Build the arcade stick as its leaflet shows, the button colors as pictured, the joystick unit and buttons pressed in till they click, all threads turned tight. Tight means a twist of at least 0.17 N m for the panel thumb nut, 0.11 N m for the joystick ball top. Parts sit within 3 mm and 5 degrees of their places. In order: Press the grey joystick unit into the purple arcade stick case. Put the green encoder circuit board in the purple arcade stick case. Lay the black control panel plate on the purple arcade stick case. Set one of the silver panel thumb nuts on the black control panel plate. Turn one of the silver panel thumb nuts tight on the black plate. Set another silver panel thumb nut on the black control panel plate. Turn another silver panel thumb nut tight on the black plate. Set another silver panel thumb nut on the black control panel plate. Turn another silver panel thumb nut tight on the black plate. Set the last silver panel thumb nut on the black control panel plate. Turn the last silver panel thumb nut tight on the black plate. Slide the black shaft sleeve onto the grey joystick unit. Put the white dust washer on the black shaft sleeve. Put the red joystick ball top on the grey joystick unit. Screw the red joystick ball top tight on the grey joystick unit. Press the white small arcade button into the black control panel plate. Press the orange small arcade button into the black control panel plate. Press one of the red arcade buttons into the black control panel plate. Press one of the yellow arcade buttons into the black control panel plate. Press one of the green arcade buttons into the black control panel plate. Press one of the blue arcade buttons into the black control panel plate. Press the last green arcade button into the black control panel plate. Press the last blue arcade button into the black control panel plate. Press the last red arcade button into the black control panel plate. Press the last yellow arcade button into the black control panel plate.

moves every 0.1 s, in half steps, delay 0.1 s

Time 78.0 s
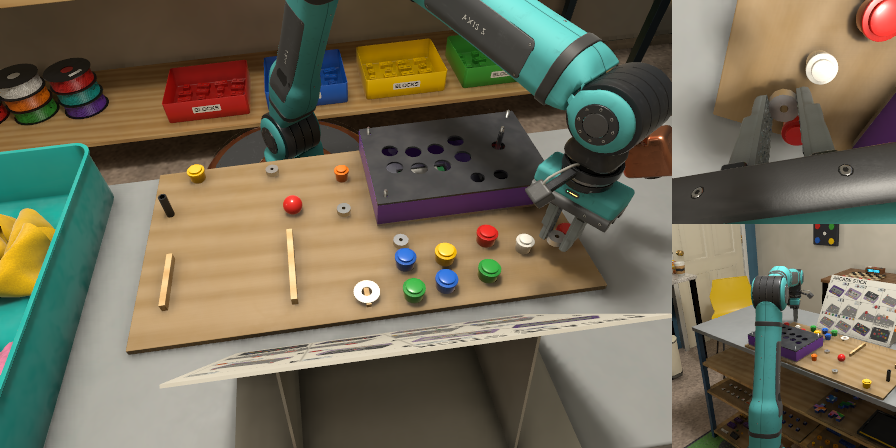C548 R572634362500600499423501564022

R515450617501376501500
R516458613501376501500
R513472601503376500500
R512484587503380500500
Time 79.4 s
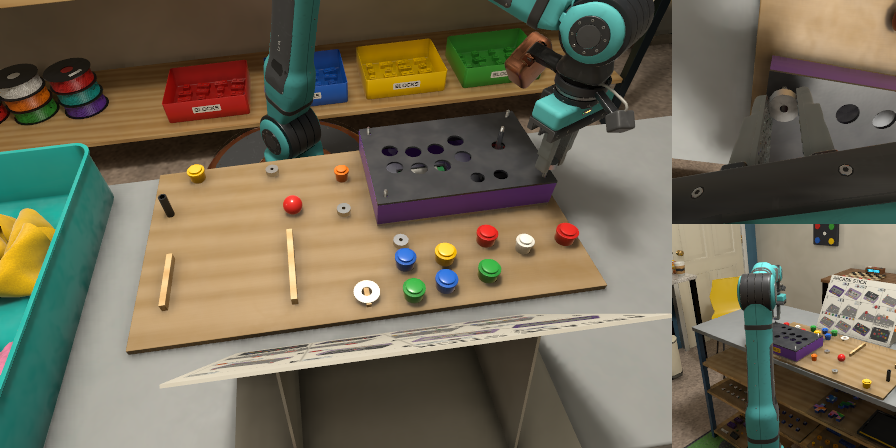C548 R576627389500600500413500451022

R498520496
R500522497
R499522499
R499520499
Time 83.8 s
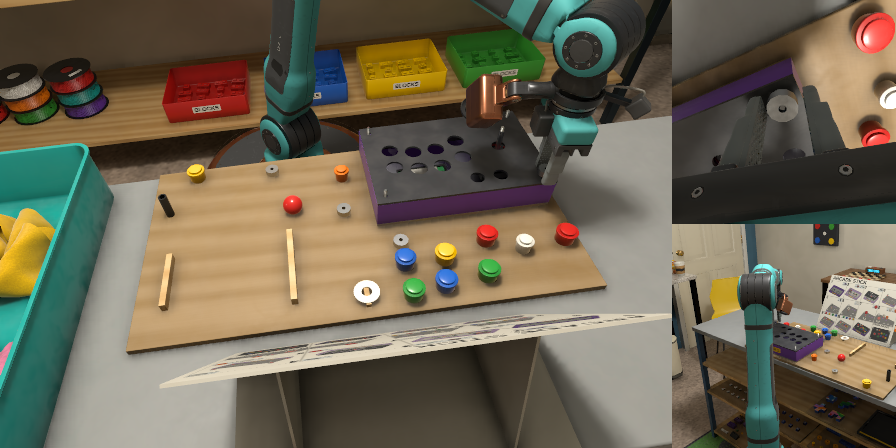C548 R576632389500600500513500401032

R499502499500350500500
R499502499500350500500
R499502499500350500500
R500502497500350500500
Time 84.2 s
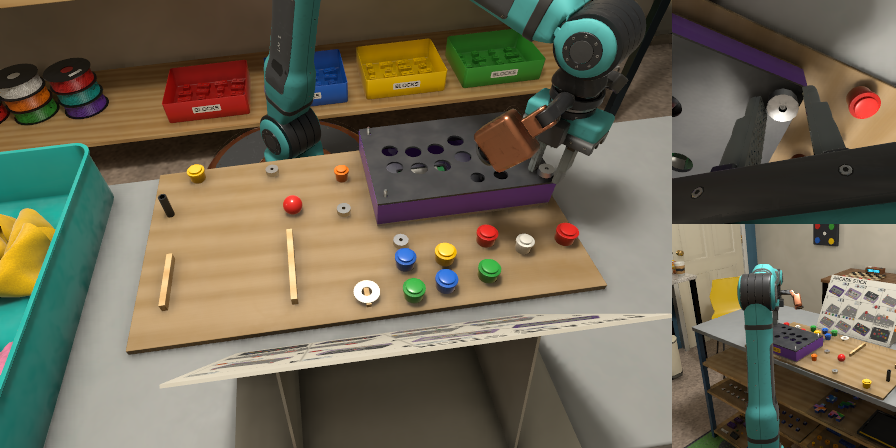C548 R576632389500600500582500442032

R500502497500350500500
R500502497500350500500
R499500499500350500500
R499500499501350499500
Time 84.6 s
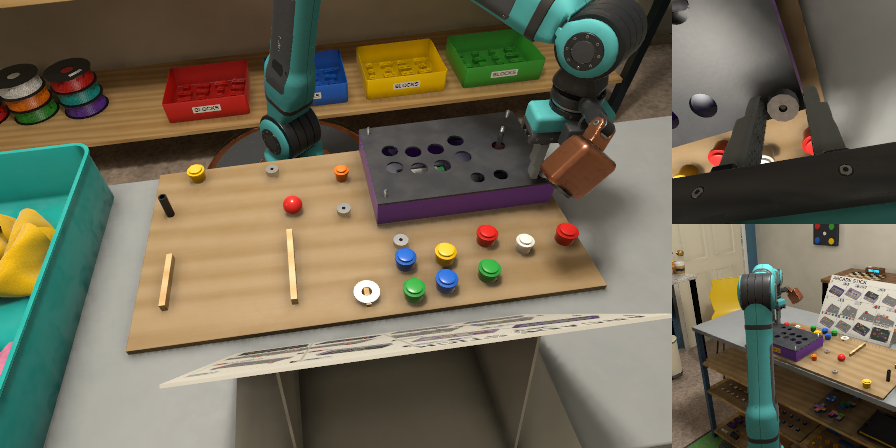C548 R576632389499600500598500521032

R499500499501350499500
R498502496501350499500
R498502496501350499500
R500502497501350499500
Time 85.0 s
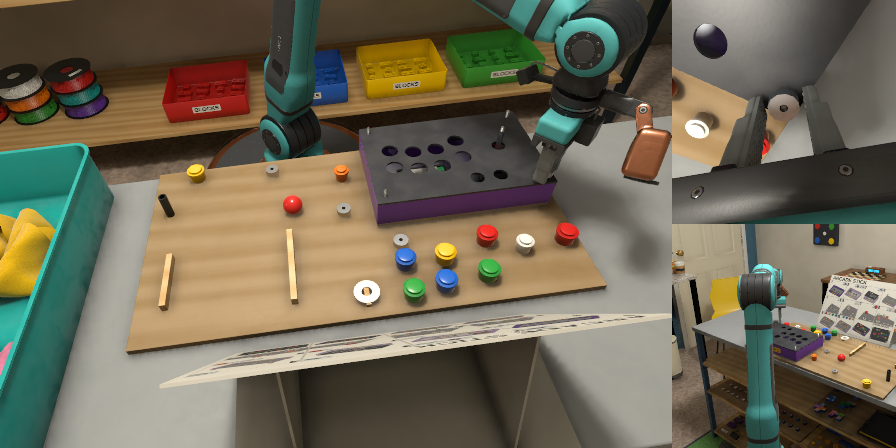C548 R576632389499600500551500586032

R499502499501348499500
R499502499501348499500
R499502499501350499500
R500502497500350500500
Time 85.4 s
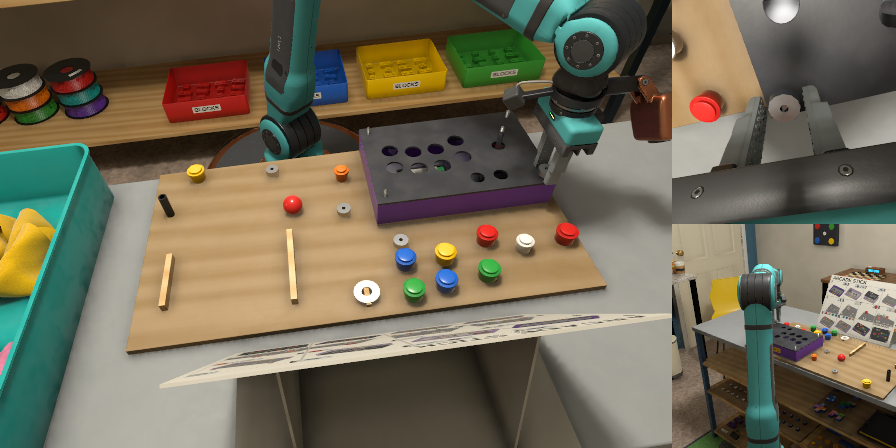C548 R576632389500600500471500596032

R500502497500350500500
R498502496500350500500
R498502496501350501500
R498502496501350501500
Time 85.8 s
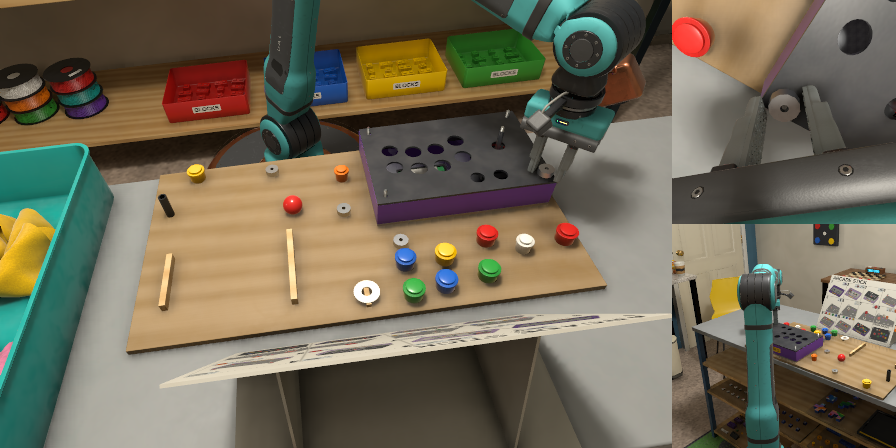C548 R576632389500600499415501553032

R500502497501354501500
R500502497501374501500
R499502499501400501500
R499502499500436500500
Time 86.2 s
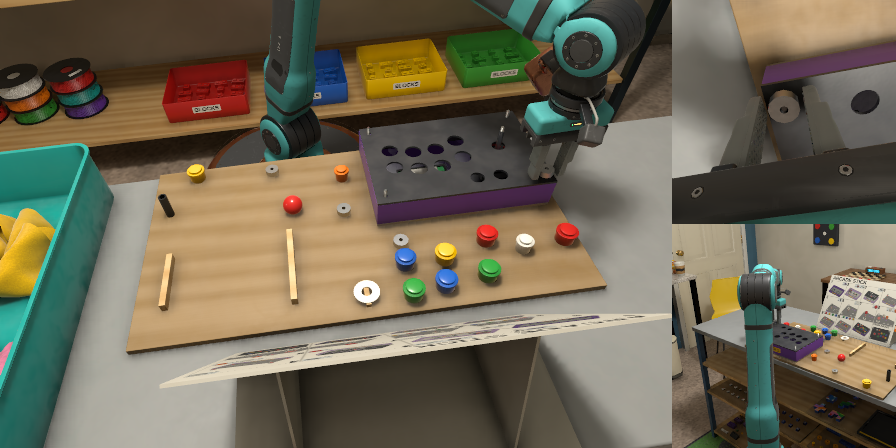C548 R576632389500600500405500470032

R500502497500466500500
hold
R500502497
hold
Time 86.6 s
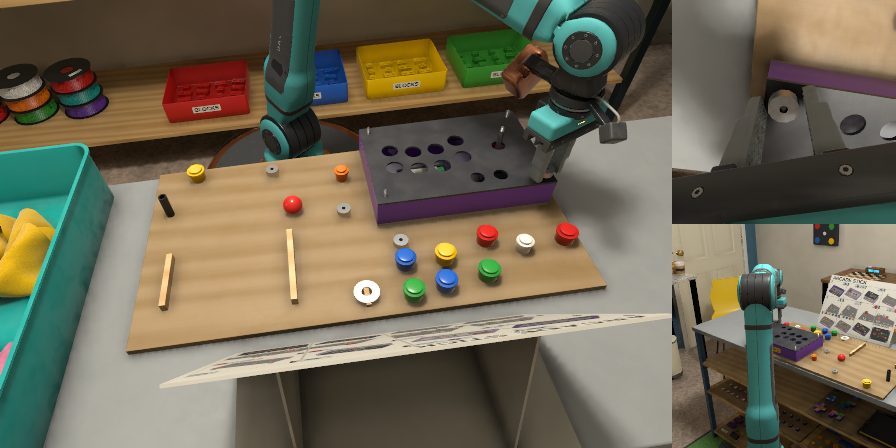C548 R576632389500600500413500450032

hold
R499502499500522500481
R499502499500548500500
R500502497500586500500
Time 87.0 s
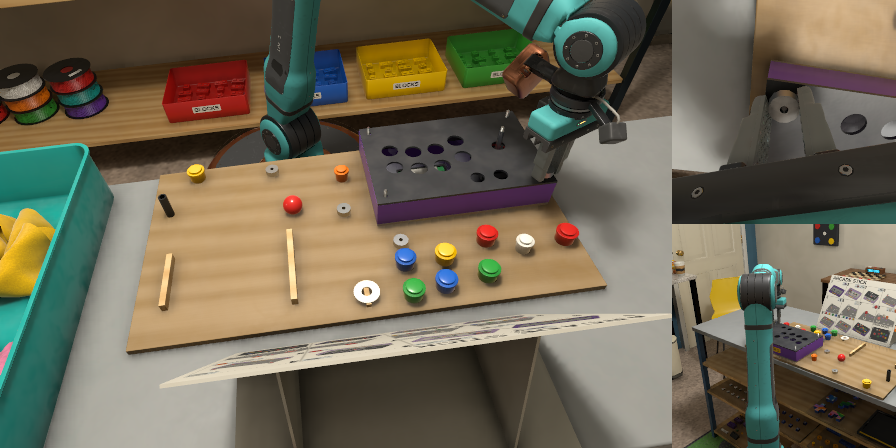C548 R576632389500600499411500455024

R500502497500616500500
R500502497500638500500
R500502497500646500500
R500502497500650500500
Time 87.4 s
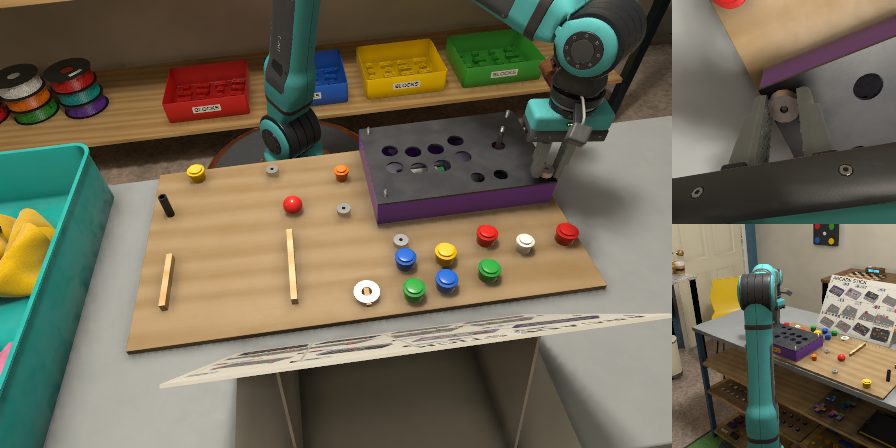C548 R576632389499600500403500525022

R500502497500650500500
R500502497500650500500
R500502497500650500500
R500502497499650499500
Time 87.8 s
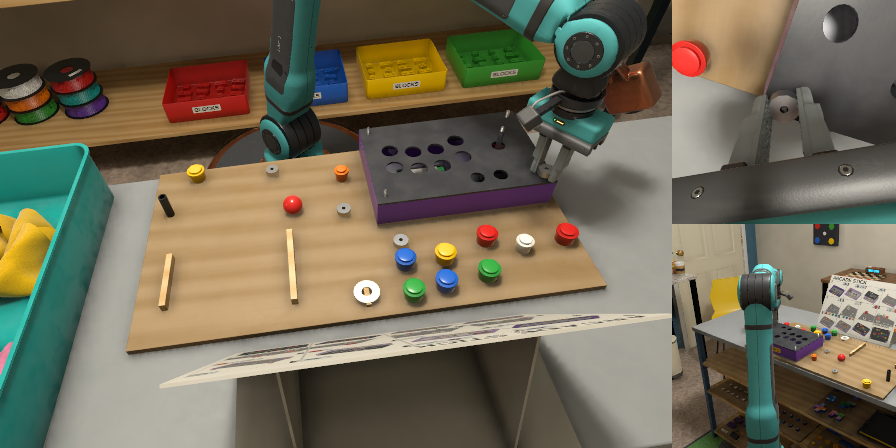C548 R576632389500600500452499588022

R500502497499650499500
R500500497500650500500
R500500497500650500500
R500500497499650501500
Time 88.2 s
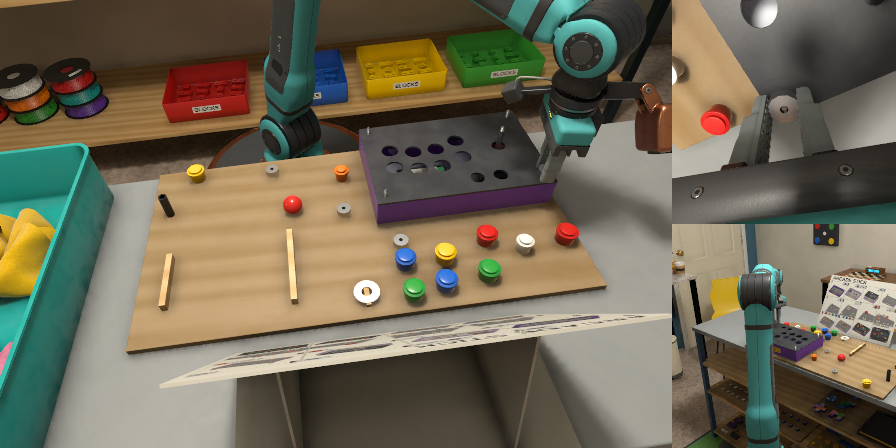C548 R576632389500600501532499595022

R500500497499650501500
R500500497499650501500
R500500497499650501500
R500500494499650501500
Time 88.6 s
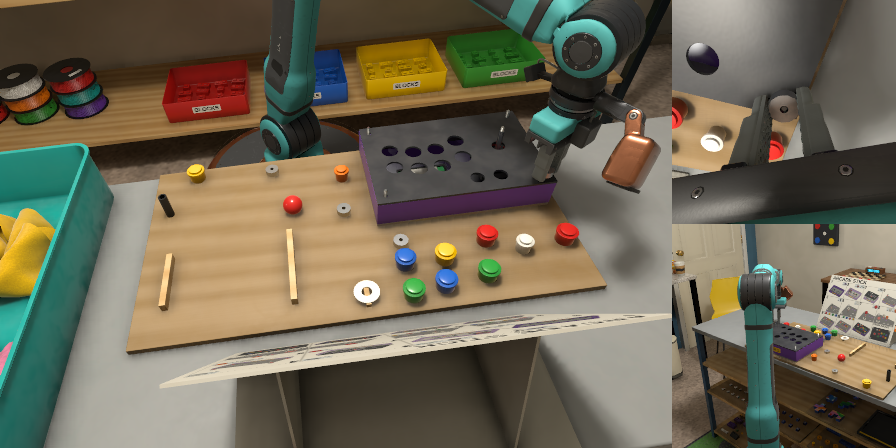C548 R576632390500600500591499541022

R498500496499650501500
R498500496499650501500
R498500496499652501500
R498500496499652501500
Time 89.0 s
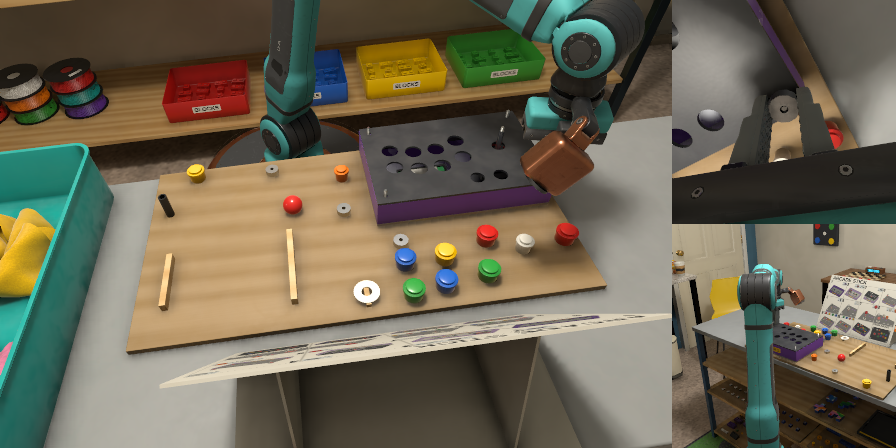C548 R576632390501600500592499461022

R498500496501650501500
R498500496501650501500
R498500496501650501500
R498500496501650501500
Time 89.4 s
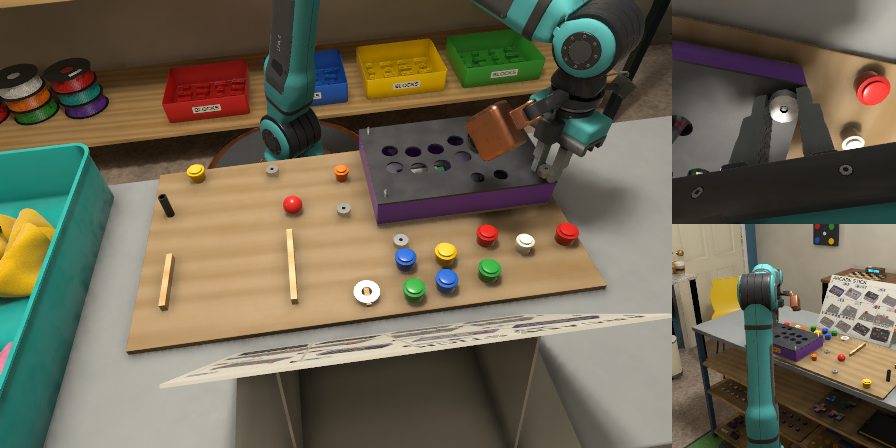C548 R576632389500600500533499406022

R498500496501646501500
R498500496500628500500
R498500496500598500500
R498500496500542500500
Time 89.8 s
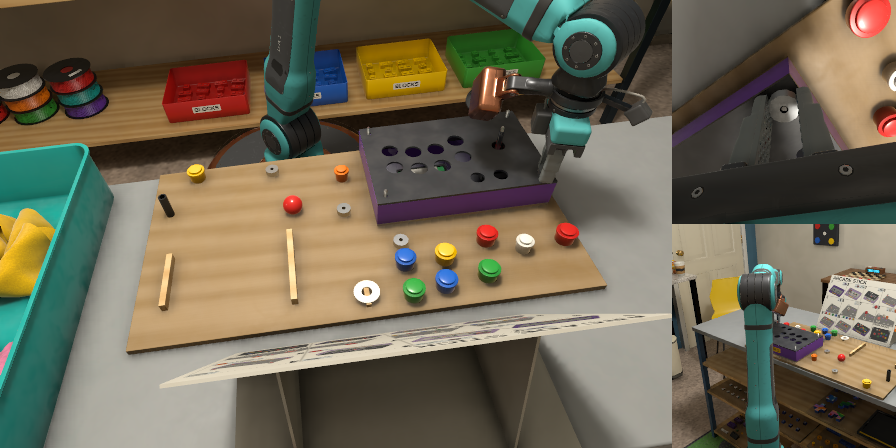C548 R576632389500600499463500407022

R498500496500486500510
R498500496500428500500
R500500497501388501500
R499502499501364501500
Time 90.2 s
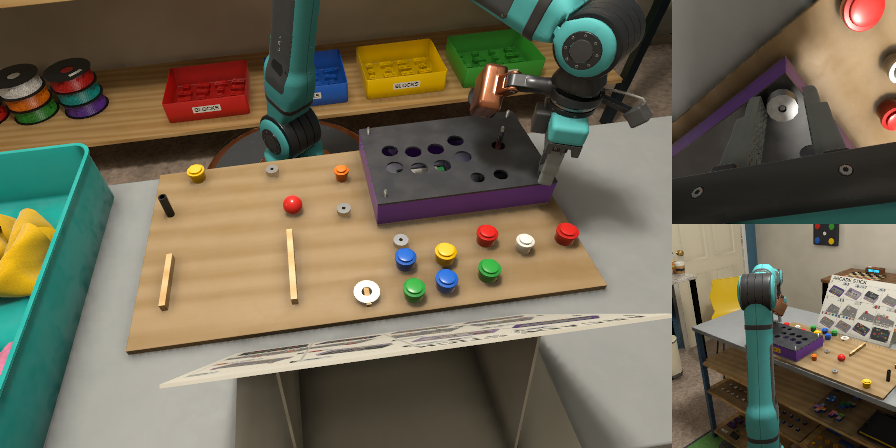C548 R576632389500600500485500401032

R499502499500354500500
R499502499500352500500
R500502497500350500500
R500502497500350500500
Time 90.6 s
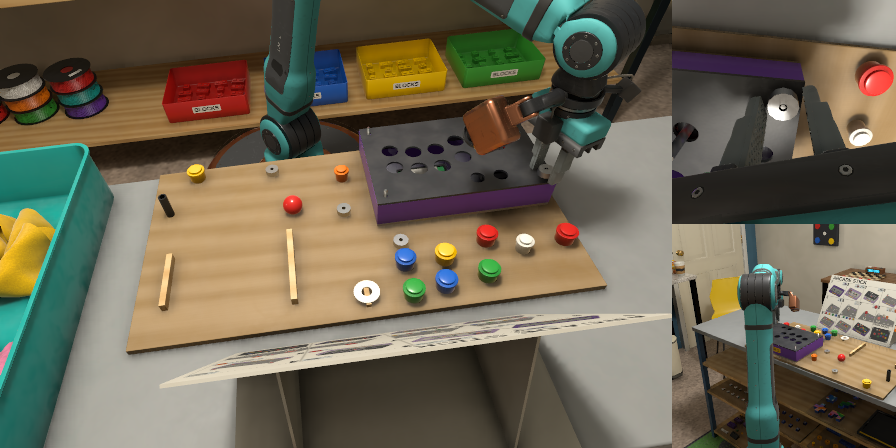C548 R576632389500600500560500420032

R500502497500350500500
R499502499501350499500
R499500499501350499500
R499502499501350499500
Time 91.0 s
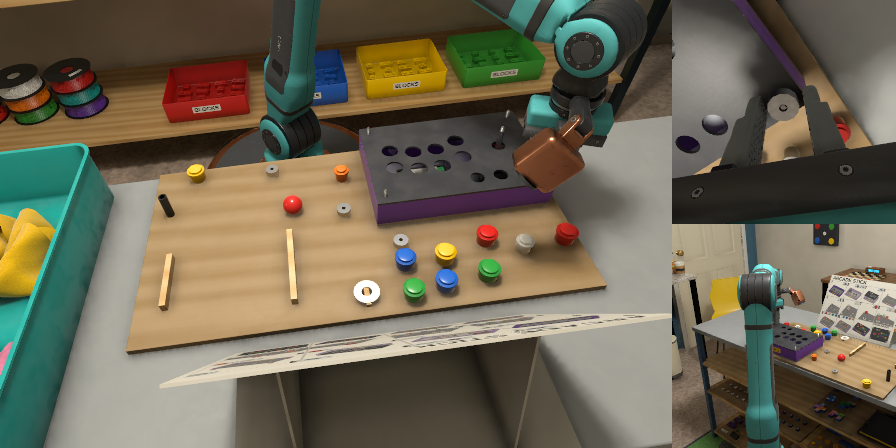C548 R576632389500600500598500480032

R500502497499350499500
R500502497499350499500
R500502497499350499500
R497502497501350499500
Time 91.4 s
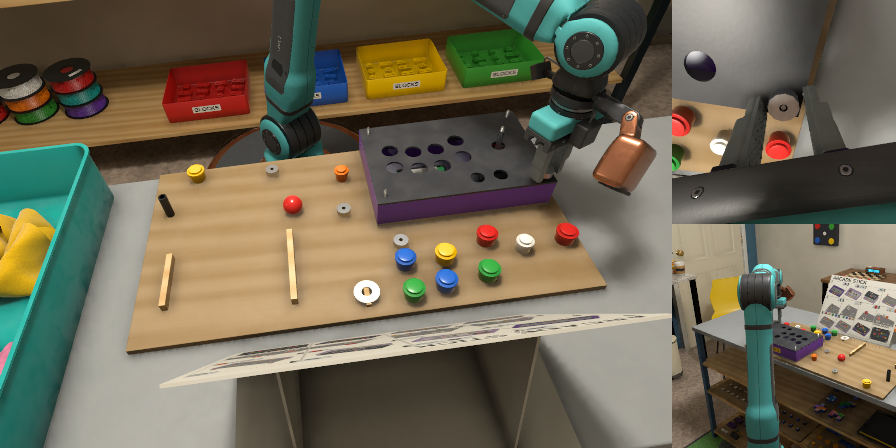C548 R576632389500600500581500558032

R497502497501350499500
R498502496503350500500
R500502497500348500500
R500502497500348500500
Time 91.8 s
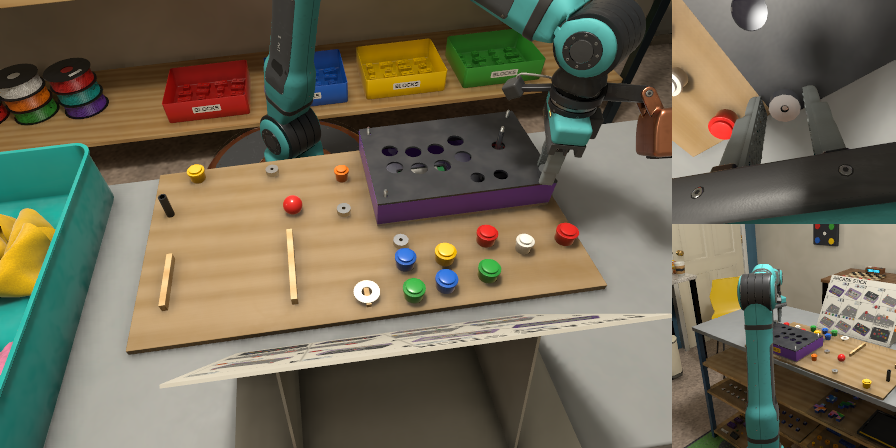C548 R576632389500600500512500599032

R499500499501350499500
R499500499503350500500
R500502497501350501500
R500502497501350501500
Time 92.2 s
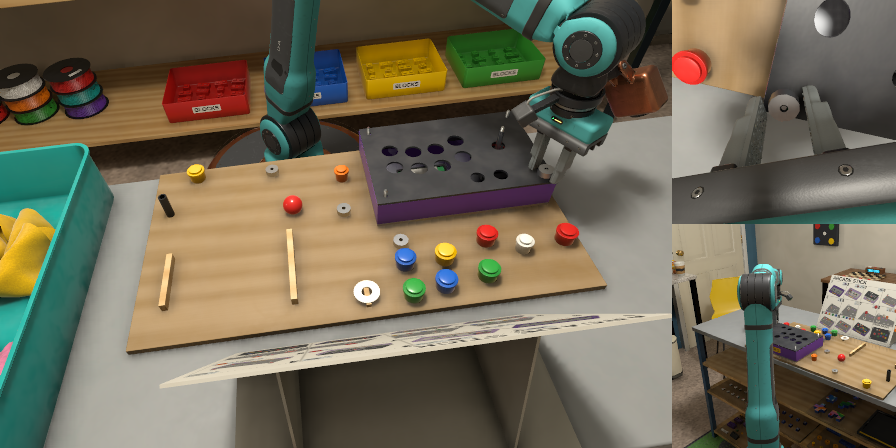C548 R576632389500600500435500576032

R500502497500350500500
R498502496503350500500
R498502496501354501500
R500502497501374501500
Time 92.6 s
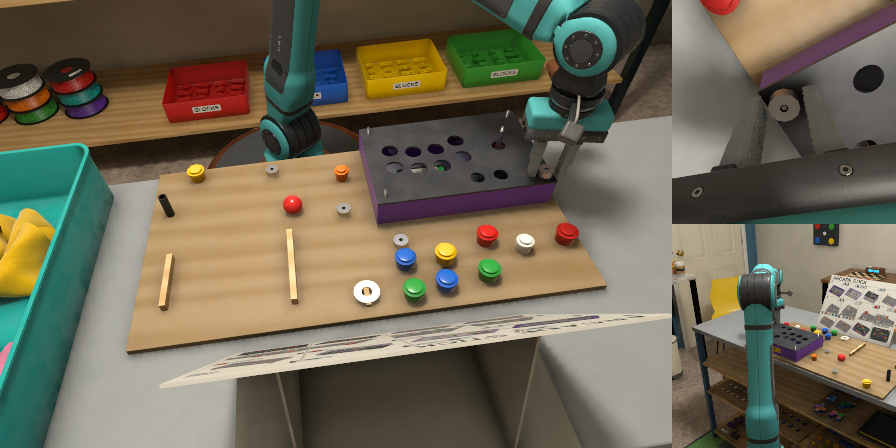C548 R576632389500600500400500494032

R500502497500400500500
R499502499500436500500
hold
hold
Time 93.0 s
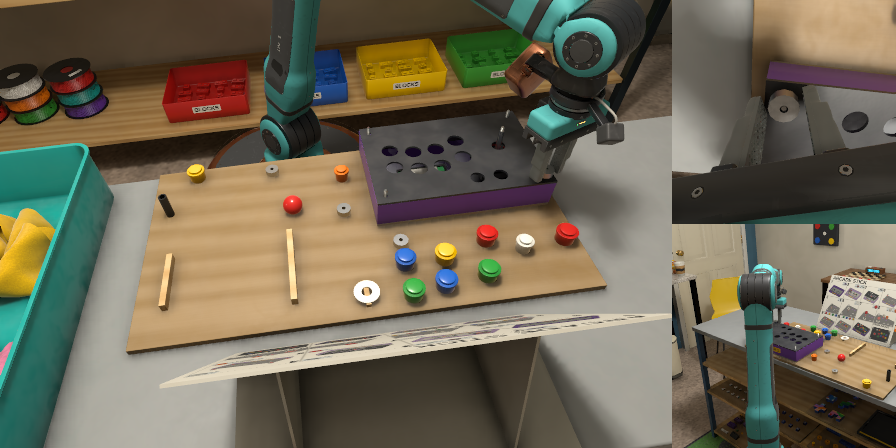C548 R576632389500600500412500452032

R500502497
hold
hold
R500502497500522500481
R499502499500548500500
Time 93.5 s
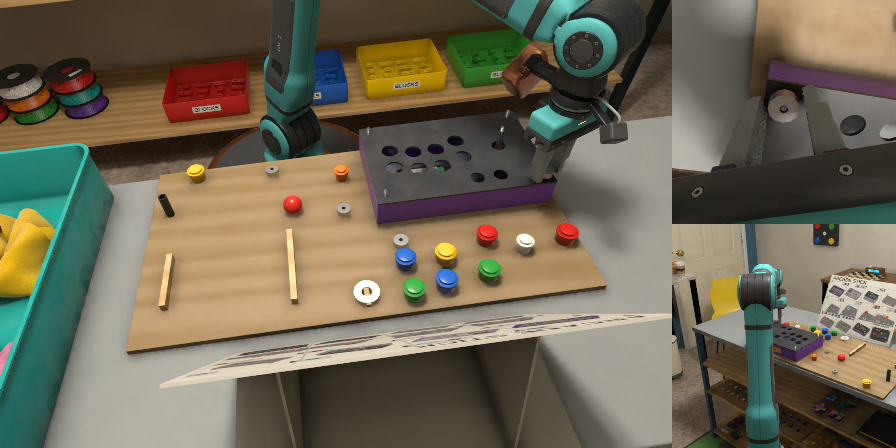C548 R576632389500600500413500451032

R499502499500586500500
R499502499500616500500
R500502497500636500500
R500502497501646499500
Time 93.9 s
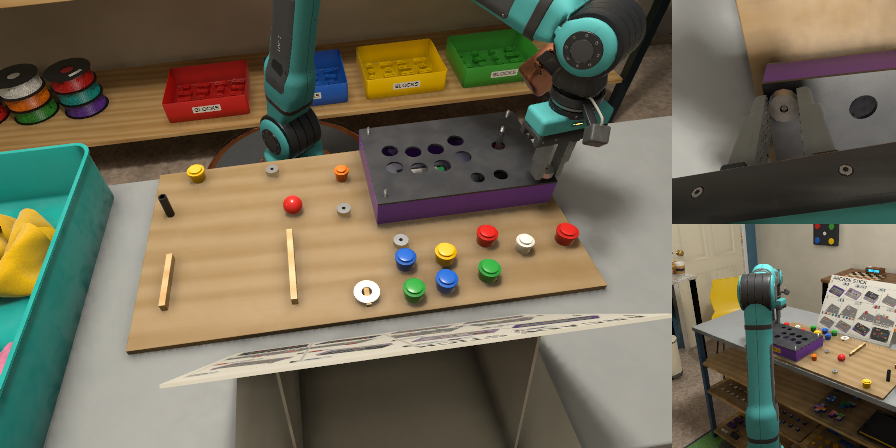C548 R576632389500600500400500495023

R500502497500648500500
R500502497500650500500
R500502497500650500500
R500502497499650499500
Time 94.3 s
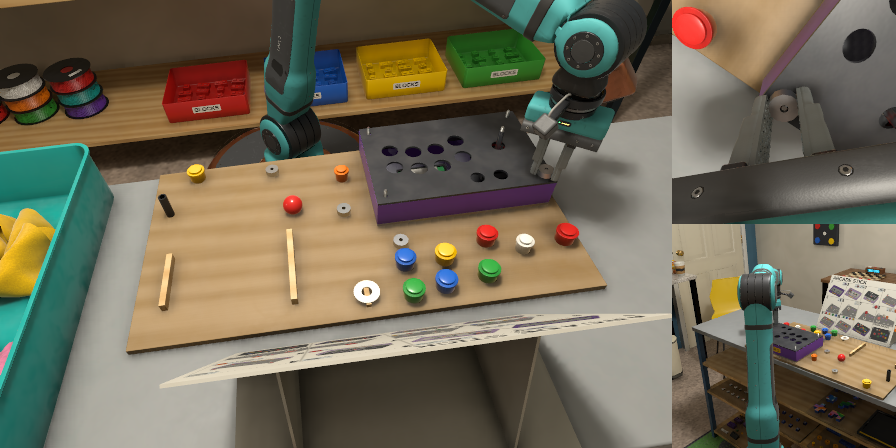C548 R576632389499600500428499569022

R500500497499650499500
R500500497499650499500
R500500497500650500500
R500500497500650500500
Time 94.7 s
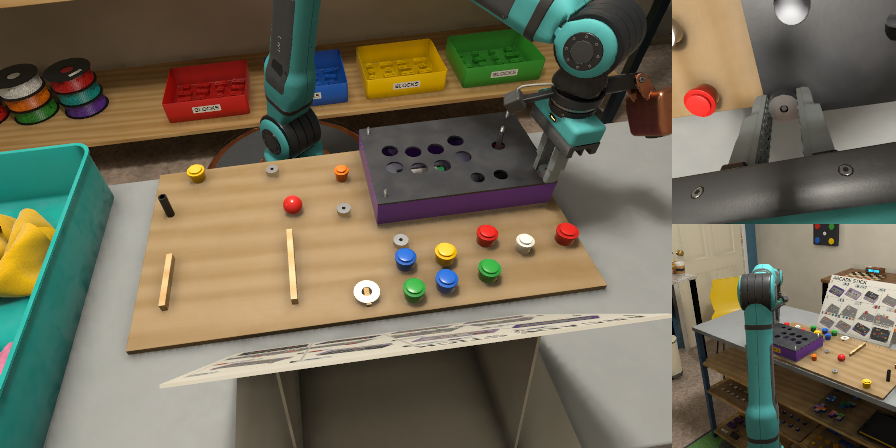C548 R576632389500600500502500600022

R500500497499650501500
R500500497499650501500
R500500497499652501500
R500500497499652501500
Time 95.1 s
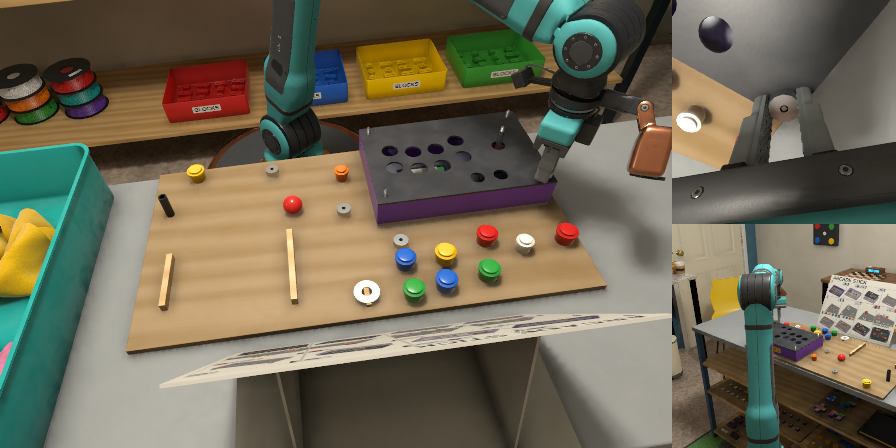C548 R576632389500600501574499567022

R500500497499650501500
R498500496499650501500
R498500496499650501500
R498500496499650501500
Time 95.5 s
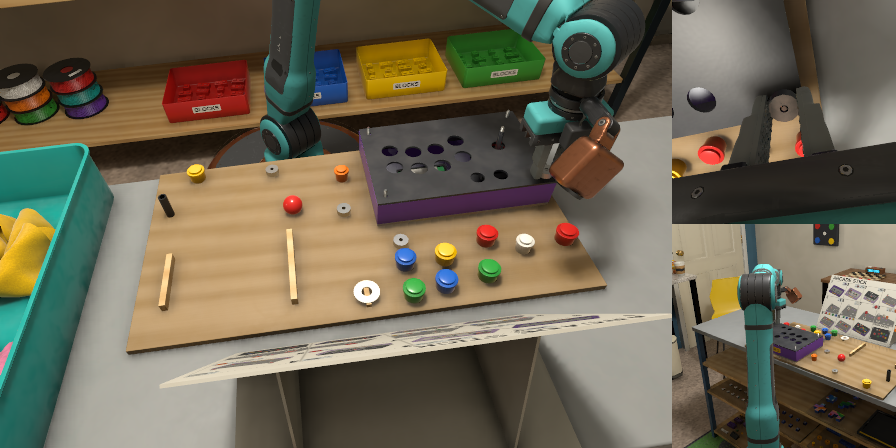C548 R576632389501600500600499490022

R498500496499650501500
R498500496501650501500
R498500496501650501500
R498500496501650501500
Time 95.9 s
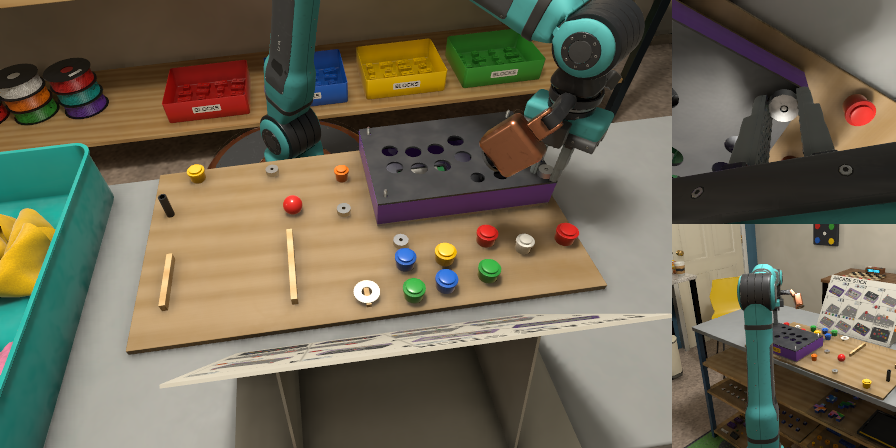C548 R576632389501600500561499420022

R498500496501650501500
R498500496501646501500
R498500496500628500500
R498500496500598500500
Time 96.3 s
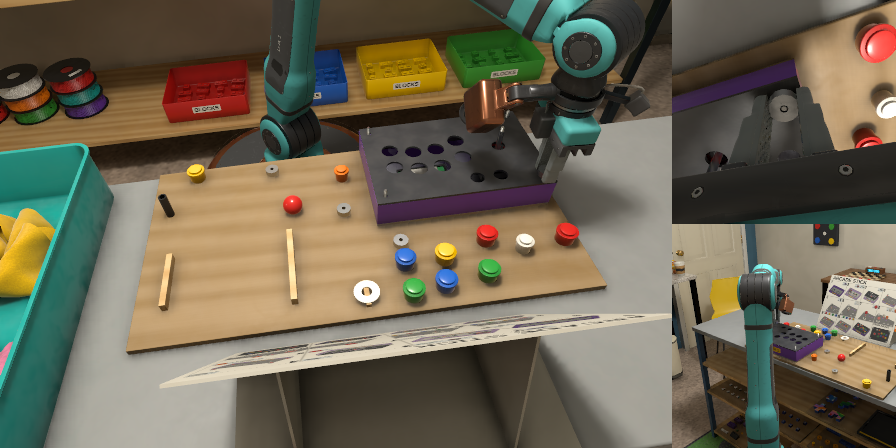C548 R576632389500600500484500401022

R500500497500542500500
R500500497500486500510
R498500496500430500500
R498500496500392500500
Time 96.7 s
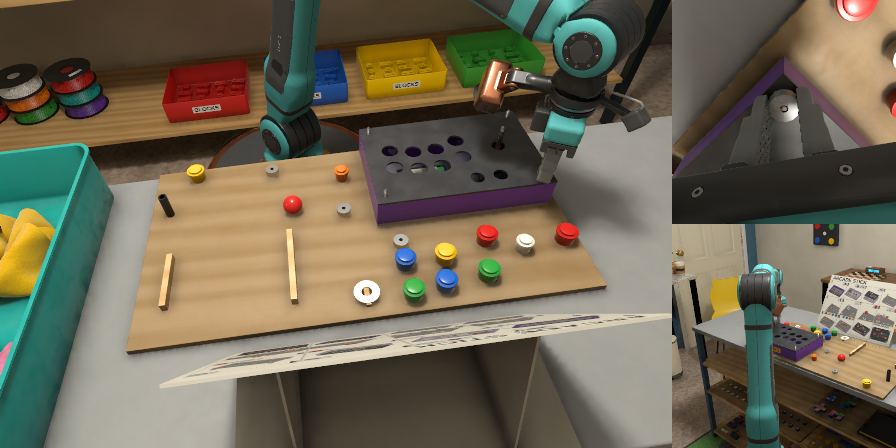C548 R576632389500600499463500407032

R499502499500368500500
R499502499500358500500
R499502499500354500500
R500502497500354500500
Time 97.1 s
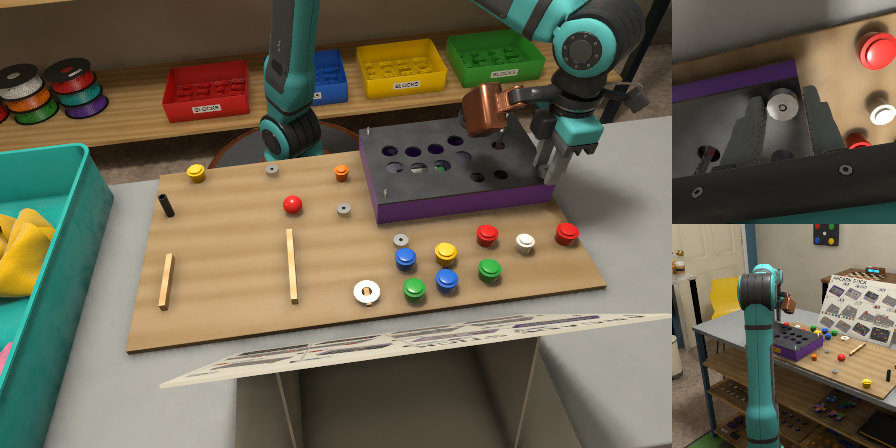C548 R576632389500600500532500405032

R500502497500354500500
R500502497500354500500
R499502499500354500500
R499502499500354500500
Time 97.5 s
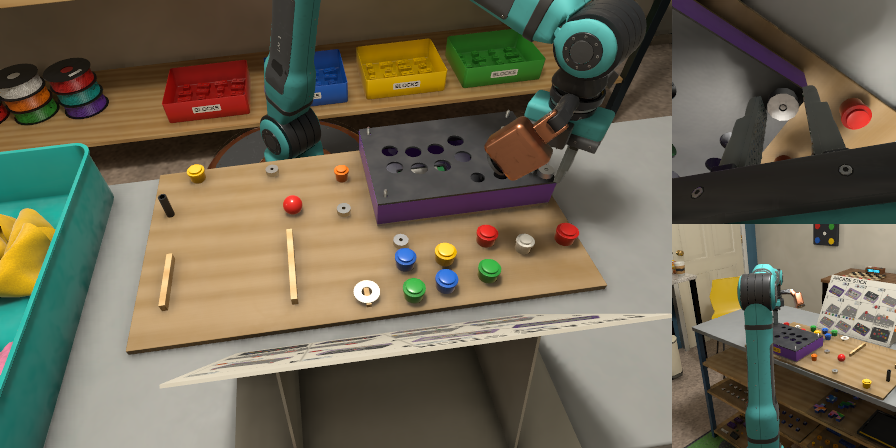C548 R576632389500600500590500457032

R499502499500354500500
R500502497500354500500
R500500497501354499500
R500500497501354499500
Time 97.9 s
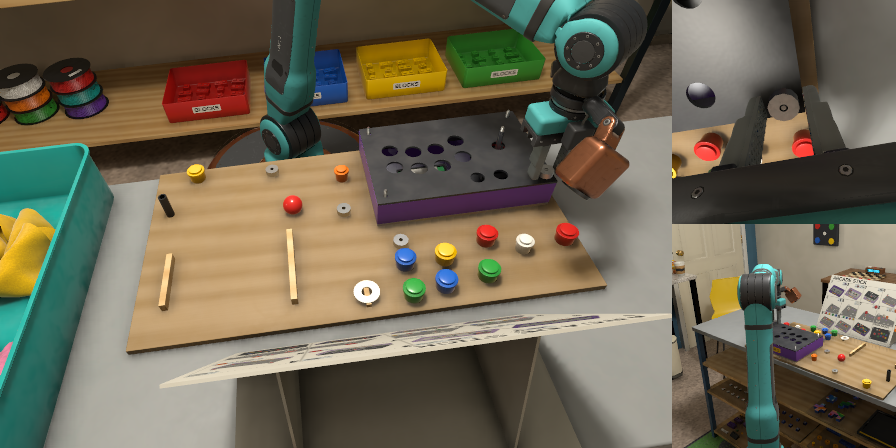C548 R576632389499600500597501525032

R497500497501354499500
R497502497500354497500
R497502497501354499500
R500502497501354499500
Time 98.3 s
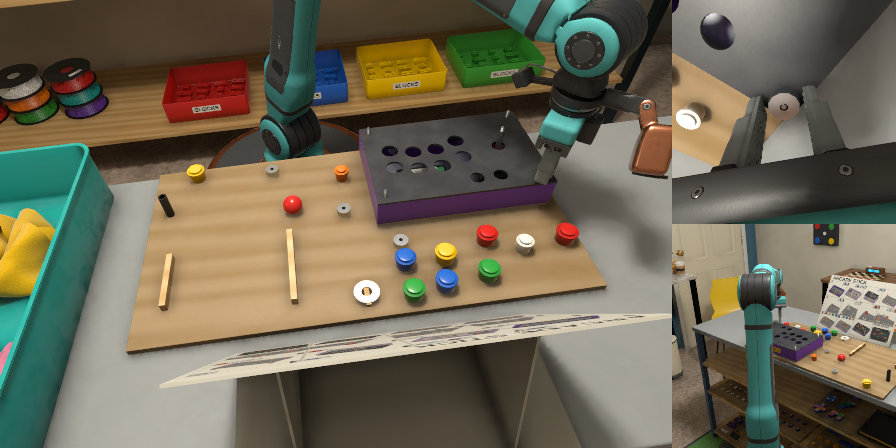C548 R576632389499600500549500587032

R500502497501354499500
R500502497501356499500
R500502497500376500500
R500502497500400500500
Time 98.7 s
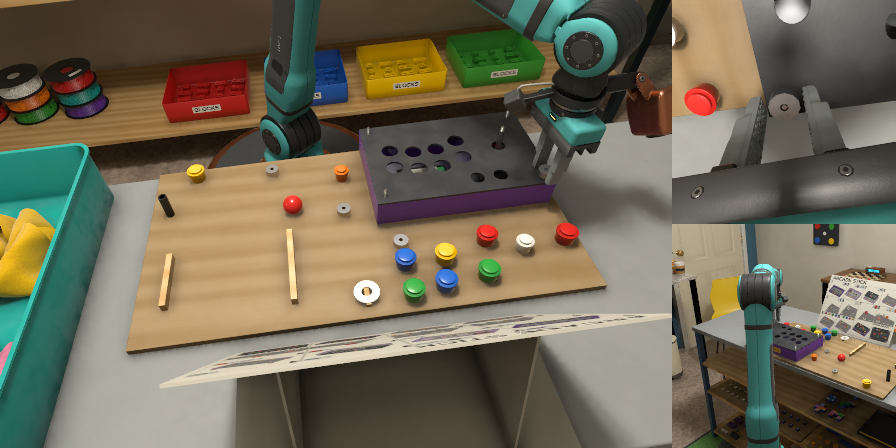C548 R576632389500600500472500596032

R500502497500438500500
hold
R497502497501488501500
hold
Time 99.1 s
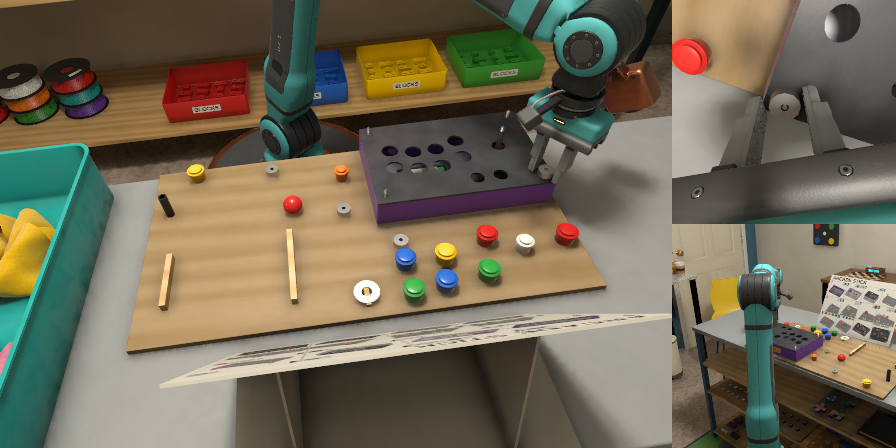C548 R576632389500600499434500575032

hold
R500502497
R500502497501504499481
R500502497501522499500
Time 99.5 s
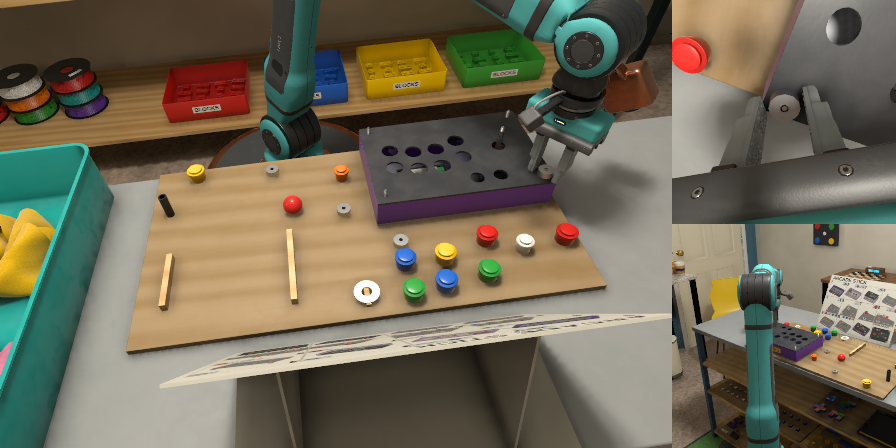C548 R576632389499600500433500574025

R500502497500548500500
R500502497500584500500
R500502497500614500500
R500502497500634500500
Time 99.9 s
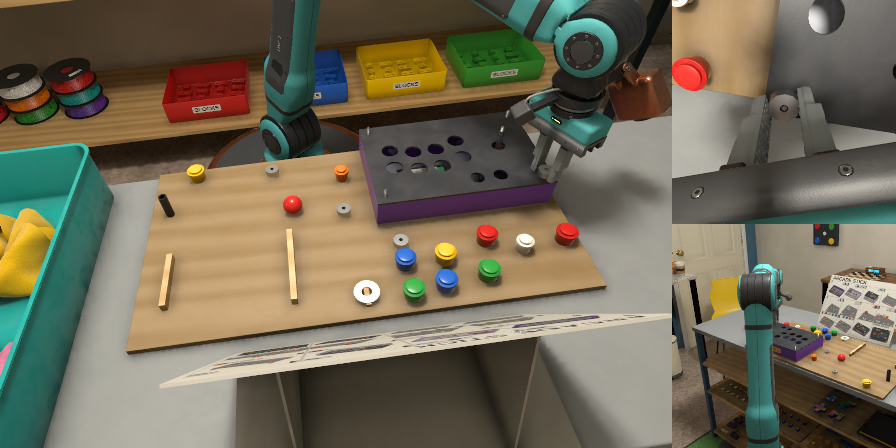C548 R576632389500600500464500593024

R500502497500644500500
R500502497500648500500
R500502497500650500500
R500502497500650500500
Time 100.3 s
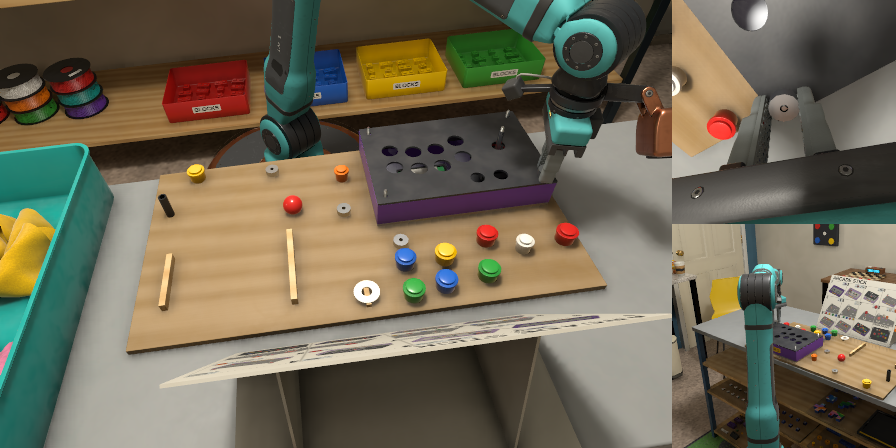C548 R576632389500600500541500591024

R500502497500650500500
R500500497499650501500
R500500497499650501500
R500500497499650501500
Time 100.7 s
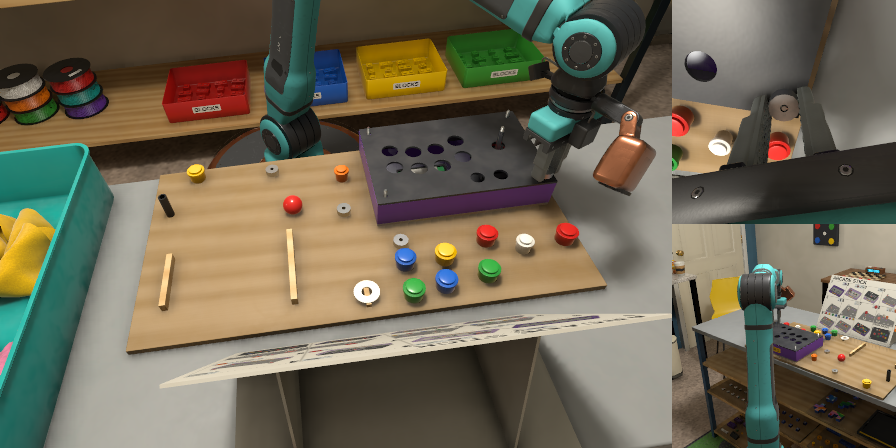C548 R576632390500600500595500533024

R498500496499650501500
R498500496500650500500
R498500496500650500500
R500500497501650501500
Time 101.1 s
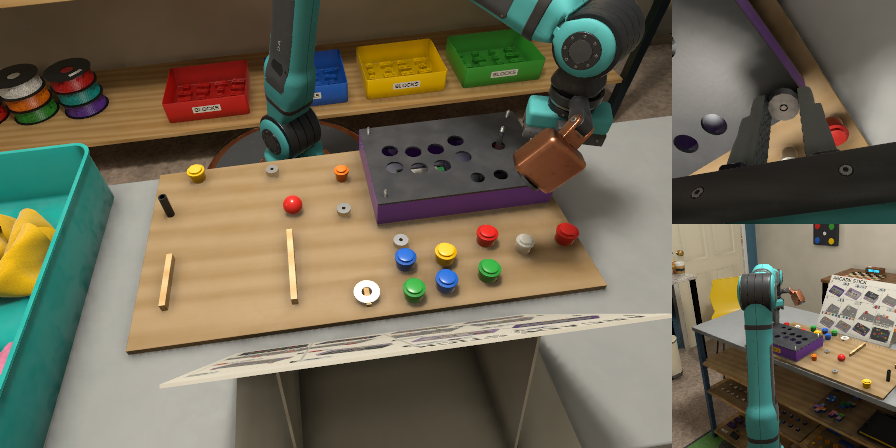C548 R576632389501600500588499453023

R500502497501644501500
R500502497501626501500
R500502497500600500500
R500502497500566500500
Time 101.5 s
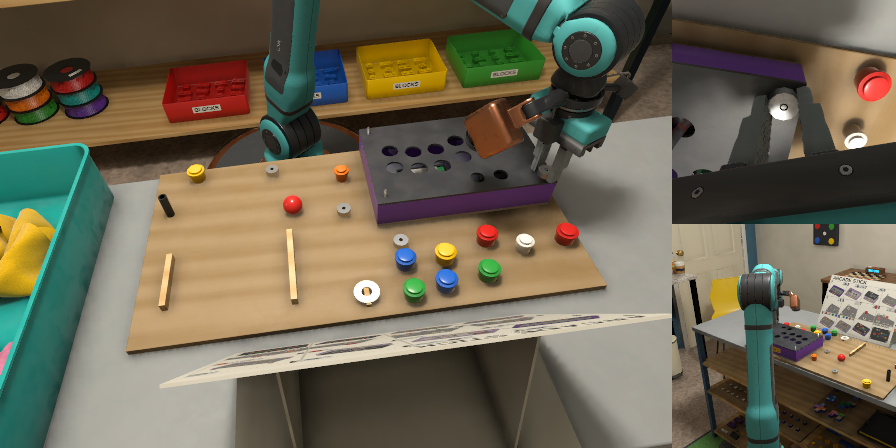C548 R576632389500600500542500409024

hold
hold
hold
hold
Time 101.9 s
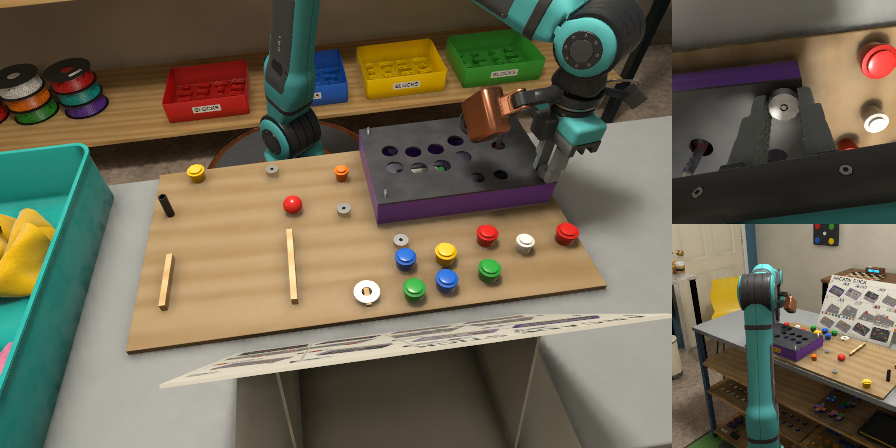C548 R576632389500600500523500403024

hold
R500502497500524500500
R500502497500548500500
R500502497500578500500
R500502497500596500500
